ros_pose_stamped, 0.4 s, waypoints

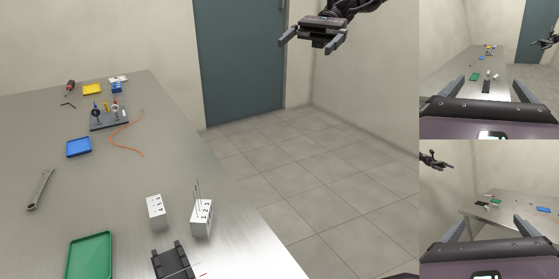R 457 -205 244, 38 90 -23, 92 -37 9, 110. L 356 494 322, 71 -66 -24, -69 -71 -11, 110. Camera 430 529 397, 33 -81 -49, -94 -33 -9
right_pose: {position: {x: 0.4569, y: -0.2049, z: 0.2437}, orientation: {x: -0.634, y: -0.461, z: -0.532, w: 0.318}}
right_gripper: {position: 0.1100}
left_pose: {position: {x: 0.3559, y: 0.4939, z: 0.3224}, orientation: {x: 0.716, y: -0.327, z: 0.586, w: 0.192}}
left_gripper: {position: 0.1100}

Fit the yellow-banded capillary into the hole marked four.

right_pose: {position: {x: 0.4575, y: -0.1953, z: 0.2414}, orientation: {x: -0.641, y: -0.457, z: -0.531, w: 0.312}}
right_gripper: {position: 0.0700}
left_pose: {position: {x: 0.3555, y: 0.4941, z: 0.3226}, orientation: {x: 0.716, y: -0.327, z: 0.586, w: 0.192}}
